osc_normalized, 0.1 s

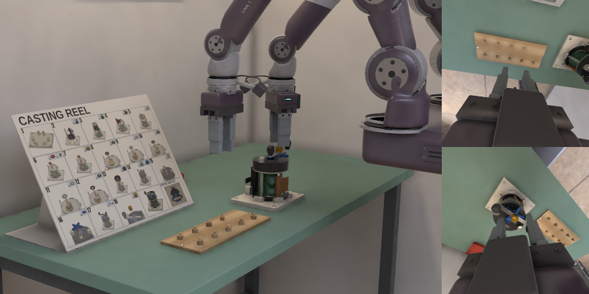R 414 19 1014, 0 0 -100, -77 64 0, 46. L 416 266 1037, -1 1 -100, -1 -100 0, 32. Base. Camera -415 1456 1348, 56 -80 -21, -82 -58 1

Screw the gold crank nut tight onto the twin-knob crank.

[-0.032, -0.002, 0.048, 0.001, -0.001, 0.218, -0.25, 0.000, 0.000, 0.000, 0.000, 0.000, 0.000, 0.32, 0.000, 0.000, 0.000]
